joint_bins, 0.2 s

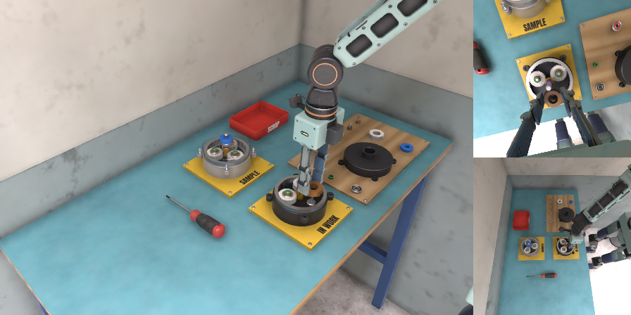R joints 13 31 30 113 -22 42 30, 471 86 969, 0 0 -100, 0 -100 0, 40. Torso joints 417. Base. Camera 83 720 1583, 56 -57 -60, -72 -70 -1

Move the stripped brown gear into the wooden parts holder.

135 120 132 123 135 140 118 57 128 128 128 128
